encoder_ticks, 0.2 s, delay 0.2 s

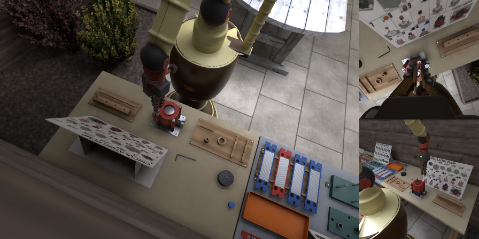R joints 9 -3 34 109 0 41 12, 470 -65 1021, 0 0 -100, -34 -94 0, 9. Torso joints 260. Base. Camera 827 124 1756, -41 -9 -91, -39 92 8
2145,2012,2431,3283,2049,2509,2179,9,260,0,0,2048

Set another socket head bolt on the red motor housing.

2146,2021,2439,3282,2048,2493,2179,0,260,0,0,2048
